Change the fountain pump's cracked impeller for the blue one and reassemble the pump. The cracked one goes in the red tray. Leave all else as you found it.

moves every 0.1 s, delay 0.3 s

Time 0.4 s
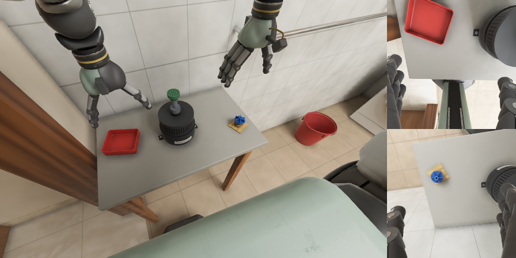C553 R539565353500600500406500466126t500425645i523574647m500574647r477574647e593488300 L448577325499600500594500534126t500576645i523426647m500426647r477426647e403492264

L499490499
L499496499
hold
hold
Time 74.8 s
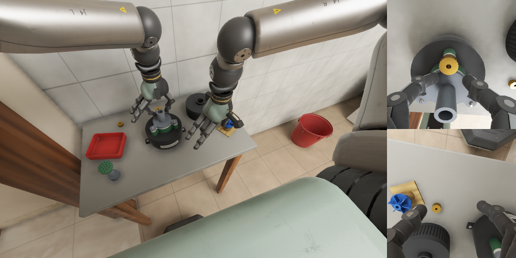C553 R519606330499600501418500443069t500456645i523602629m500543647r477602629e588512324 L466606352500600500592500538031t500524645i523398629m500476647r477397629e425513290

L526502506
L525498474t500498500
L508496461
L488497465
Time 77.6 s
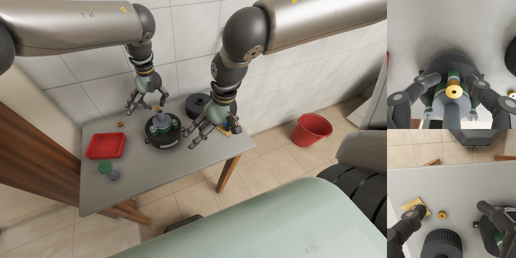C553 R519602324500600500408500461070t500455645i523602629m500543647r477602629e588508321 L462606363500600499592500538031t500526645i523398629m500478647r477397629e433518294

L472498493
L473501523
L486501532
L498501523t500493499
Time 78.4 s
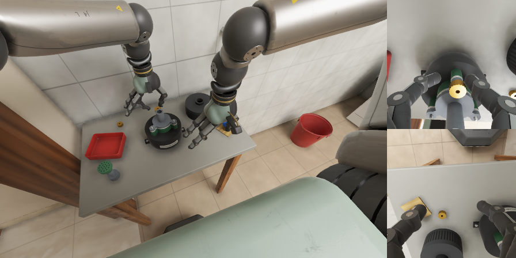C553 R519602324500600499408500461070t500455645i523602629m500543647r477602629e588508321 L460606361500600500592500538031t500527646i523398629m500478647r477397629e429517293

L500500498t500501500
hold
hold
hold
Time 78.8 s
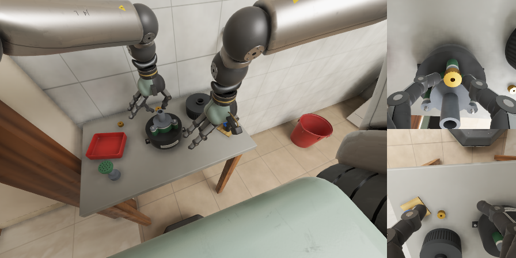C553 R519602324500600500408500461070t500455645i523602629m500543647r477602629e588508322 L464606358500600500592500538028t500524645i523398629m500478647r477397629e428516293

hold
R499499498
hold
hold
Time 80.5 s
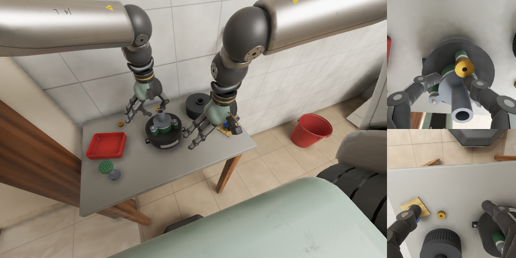C553 R519601324500600500408500461085t500448645i523602629m500550647r477602629e589508322 L462606354501600500593499537032t500527645i523398629m500478646r477397629e423515292

L519497464t500498500
L498497461m500503500
L478498478m500509499
L471500509m500503500
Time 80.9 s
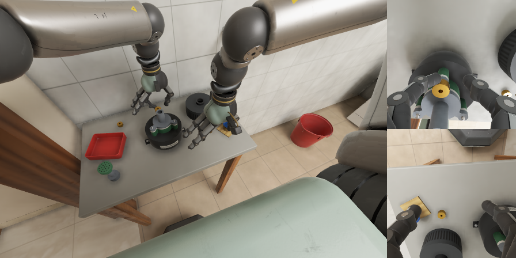C553 R519602324500600499408500461085t500448645i523602629m500550647r477602629e588508320 L466606361499600500592501538032t500525645i523398629m500475647r477397629e433518293

L479501532
L499500536
L519501520t500492498
L528499489t500496499
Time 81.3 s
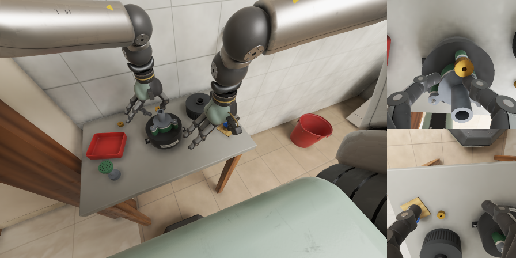C553 R519601324500600500408500461085t500448645i523602629m500550647r477602629e589508322 L462606354501600500593499537031t500527646i523397629m500478647r477397629e423516292

L519497464t500499500
L498497461
L479498476m500509498
L475500498m500503499
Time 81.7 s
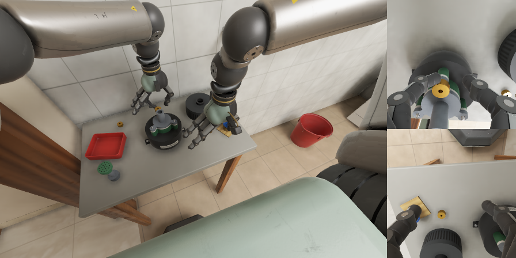C553 R519602324500600499408500461085t500448645i523602629m500550647r477602629e588508320 L466606361499600500592500538032t500524645i523397629m500475647r477397629e433518293

L485501514
L500500517
L507500513t500496499m500499500
L507501505t500494498
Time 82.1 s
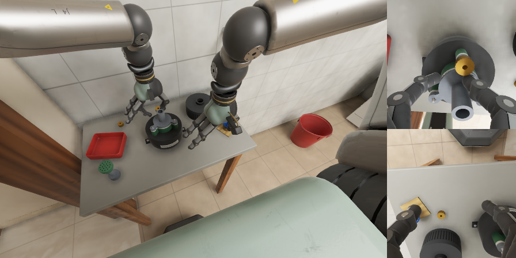C553 R519602324500600500408500461085t500448645i523602629m500550647r477602629e589508322 L462605353500600500592500538029t500525645i523397629m500478647r477397629e422515291

Lt500497499
hold
L500498498
hold
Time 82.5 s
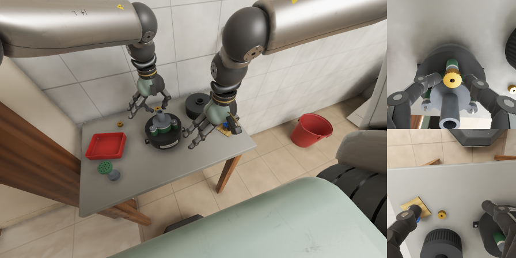C553 R519602324500600499408500461085t500448645i523602629m500550647r477602629e588508321 L464606357500600500592500538030t500525645i523397629m500478646r477397629e427517292

hold
hold
R500500500 L500500499
hold
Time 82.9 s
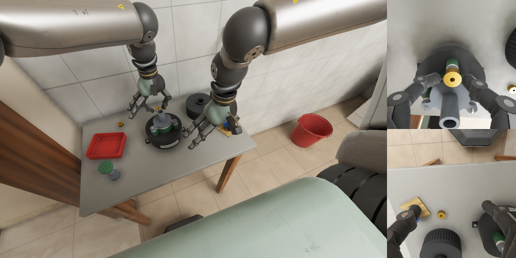C553 R519602324500600500408500461085t500448645i523602629m500550647r477602629e588508321 L464605357500600500592500538029t500524645i523397629m500477646r477397629e428517293

hold
hold
hold
R499499498 L499499499500516500500
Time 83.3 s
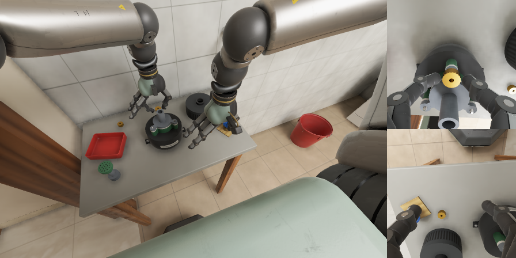C553 R519602324500600500408500461085t500448645i523602629m500550647r477602629e589508321 L464606358500600500592500538029t500524645i523397629m500477646r477397629e428517293

L499499499500532500500
L499499499500539499500
L499499498500539499500t500499500m500501500
L499499498501539499500t500495500m500505500
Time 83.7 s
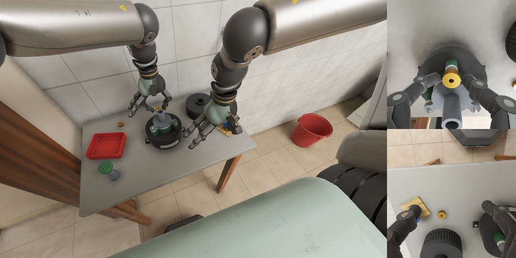C553 R519602324500600500408500461085t500448645i523602629m500550647r477602629e589508321 L464606358500600500597500523029t500524645i523397629m500477646r477397629e428516293

L500499499501536500500
L500499499500522500500m500505500
Lt500501500m500505500
Lt500497499i500501501m500507498r500501501
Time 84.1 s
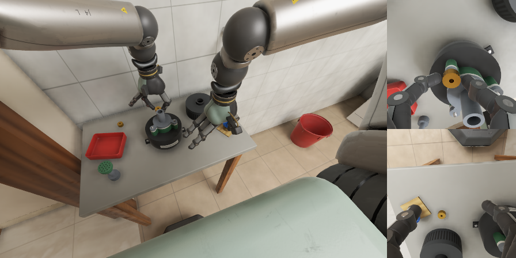C553 R519602324500600500408500461085t500448645i523602629m500550647r477602629e588508321 L464606358500600500594500466025t500522645i523397629m500479647r477397629e430512291

L499499498500497500500t500490496i500504503m500516493r500506505
L499499498500480500500t500482493i500506505m500524488
L500499498500461500500t500482493i500506505m500525488r500506505
L500498498500453500500t500482493i500506505m500525488r500506505
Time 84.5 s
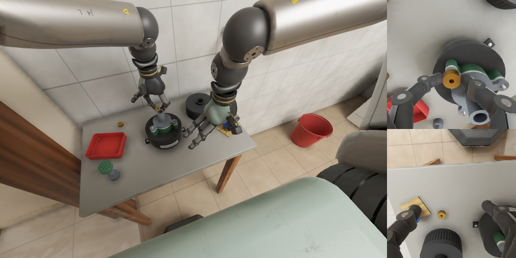C553 R519602324500600500408500461085t500448645i523602629m500550647r477602629e588508321 L464606358500600500589500455021t500521645i523398629m500482647r477397629e432511291

L499498498500451501500t500483493i500506505r500506505
L500498498500451501500i500507505r500507505
L500498498500451501500i500507504r500507504e499506502
L500499498500451500500i500507504r500506504e501502501
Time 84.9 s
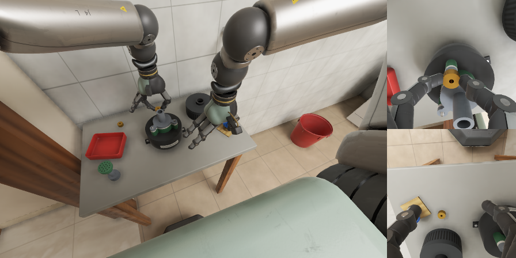C553 R519602324500600500408500461085t500448645i523602629m500550647r477602629e589508321 L464606358500600500600500509017t500519644i523405635m500483646r477404635e429514292

L500500498500452500500i500507504r500507504e502500500
L500500498500452501500i500507504r500507504e503500500
L500499498500455501500i500507504r500505503
L500497498500471500500i500507503r500504502
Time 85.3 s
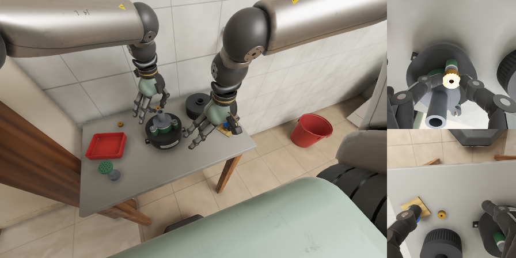C553 R519602324500600500408500461085t500448645i523602629m500550647r477602629e589508321 L464606358500600500568500574017t500519644i523413640m500483646r477412640e428517293

L500497498
hold
Lr500502501
hold
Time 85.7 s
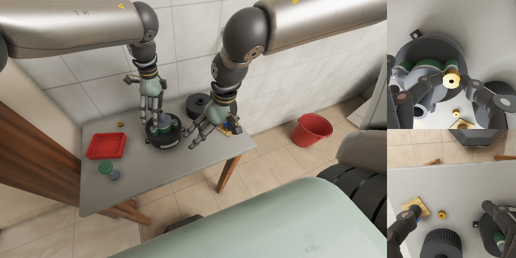C553 R519602324500600500408500461085t500448645i523602629m500550647r477602629e589508321 L464605357500600500522500598017t500519644i523421644m500483646r477418644e428518293

hold
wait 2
L499498498
hold
hold
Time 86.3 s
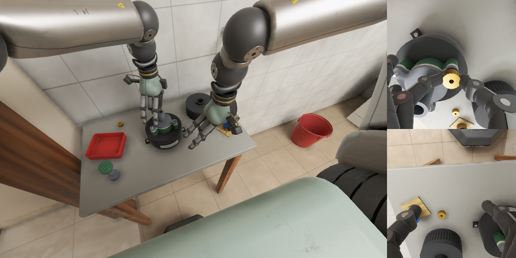C553 R519602324500600500408500461085t500448645i523602629m500550647r477602629e588508321 L464605357500600500522500598017t500519644i523423645m500483646r477421645e428518293

hold
L499493498e505491497
L498486497500499500500e506485494
L496482492500497500500e499485493
L493483485500496500500
